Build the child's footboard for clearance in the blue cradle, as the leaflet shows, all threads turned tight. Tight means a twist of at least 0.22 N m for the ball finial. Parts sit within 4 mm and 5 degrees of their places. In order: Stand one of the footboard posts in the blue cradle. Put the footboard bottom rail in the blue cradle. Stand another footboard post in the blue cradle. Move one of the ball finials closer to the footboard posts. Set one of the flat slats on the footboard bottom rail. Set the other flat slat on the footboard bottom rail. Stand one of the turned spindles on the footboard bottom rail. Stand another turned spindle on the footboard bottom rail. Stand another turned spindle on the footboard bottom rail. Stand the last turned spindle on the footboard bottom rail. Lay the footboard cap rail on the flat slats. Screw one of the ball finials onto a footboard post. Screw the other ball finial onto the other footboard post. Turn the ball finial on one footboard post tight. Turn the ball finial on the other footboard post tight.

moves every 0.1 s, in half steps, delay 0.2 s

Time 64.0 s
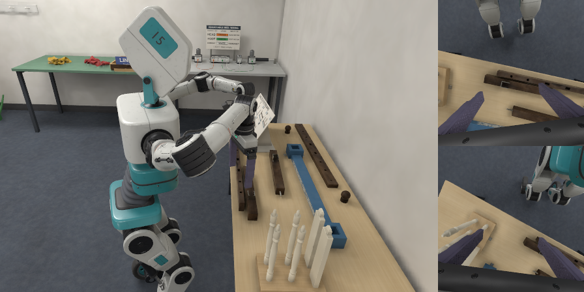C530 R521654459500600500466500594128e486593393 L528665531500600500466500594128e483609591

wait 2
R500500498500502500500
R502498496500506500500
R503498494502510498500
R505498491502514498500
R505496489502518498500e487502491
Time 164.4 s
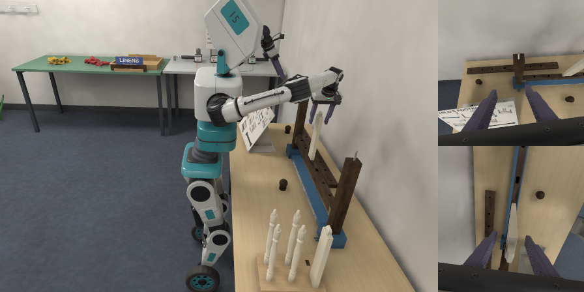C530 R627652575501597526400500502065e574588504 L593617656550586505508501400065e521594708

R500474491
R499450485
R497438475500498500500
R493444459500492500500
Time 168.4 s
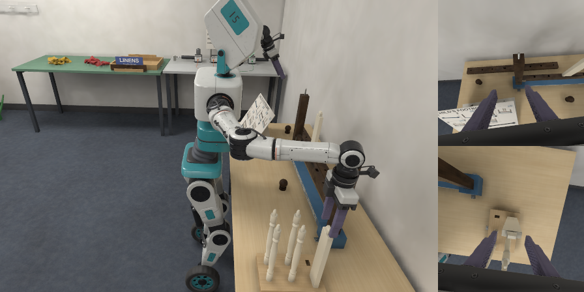C530 R589670413500600501498501400065e520610440 L593617655550586505508501400065e521594708

R500500500
hold
hold
R501510502498498501500
R503524501497498499500
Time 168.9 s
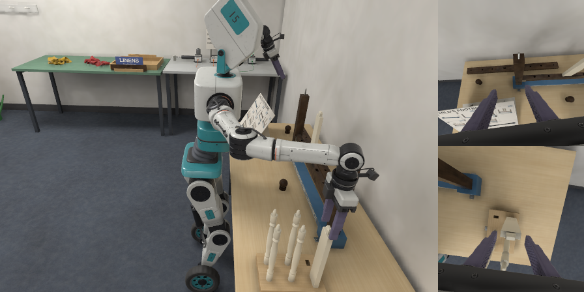C530 R589671413500600501498501400065e520610439 L593617656550586505508501400065e521594708

R502544499
R499556498
R500550500
R500536500
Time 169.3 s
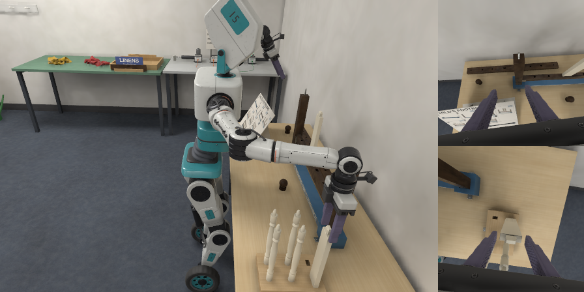C530 R590676413500600499499499400065e519612439 L593617656550586505508500400065e521594708

R500520500
hold
hold
hold
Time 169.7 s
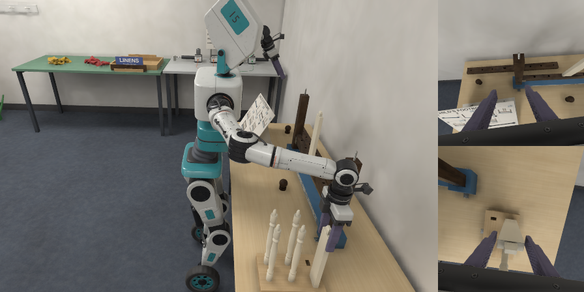C530 R590685413500600500499500400065e519613439 L593617656550586505508501400065e521594708

R500498500500500500460
R500498500500500500460
R500500500500500500460
hold
R500500500500500500460
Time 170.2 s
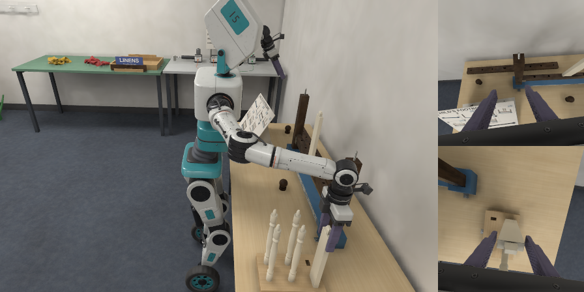C530 R590685413500600500499500400065e519613439 L593617656550586505508501400065e521594708

R500500500500500500490
R500500500500500500490
R500500500500500500490
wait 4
R500492500
R500482500
R501466502
R501452506
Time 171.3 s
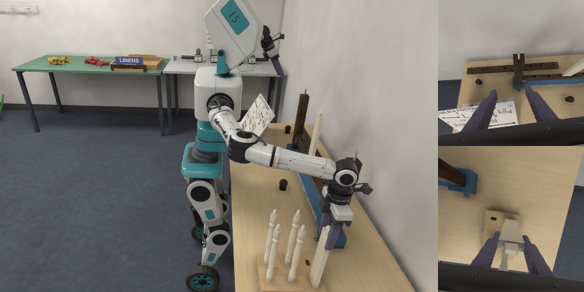C530 R589684413500600500499500400052e519613439 L593617656550586505508501400065e521594708

R507446523
R512448543
R517454563
R518460578501500502500
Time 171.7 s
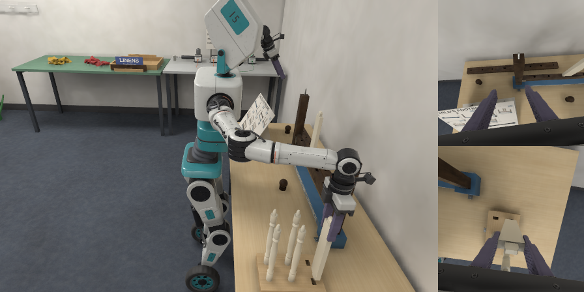C530 R590675415500600500499500400052e519612439 L593617655550586505508501400065e521594708

R521466583
R519470584e516482506
R520470586e521478507
R520470586e522478509
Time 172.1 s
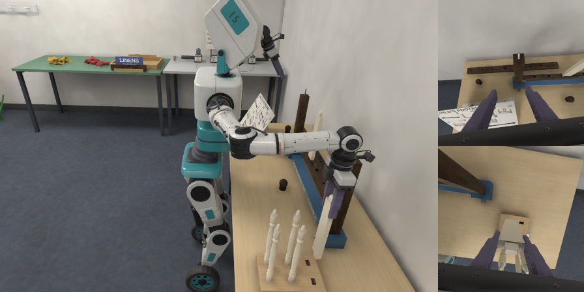C530 R594666431500600499499499400052e521610440 L593617656550586505508501400065e521594708

R519470589501500502500
R517468590
R516466588
R514462584
